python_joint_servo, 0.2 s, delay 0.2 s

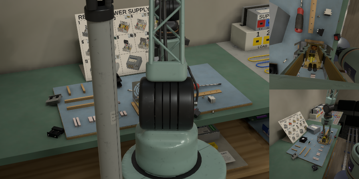R joints 40 25 143 -1 12 70, 381 -292 57, 0 -1 -100, -95 32 -1, 37. Torso joints 66. Base. Camera -717 609 816, 73 -50 -46, -58 -82 -3
arm.servo_j([0.692, 0.431, 2.500, -0.014, 0.204, 1.224])
arm.gripper.move(0.037)
torso.move(0.066)
base.move(0.000, 0.000, 0.000)

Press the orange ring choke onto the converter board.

arm.servo_j([0.691, 0.403, 2.492, -0.015, 0.241, 1.225])
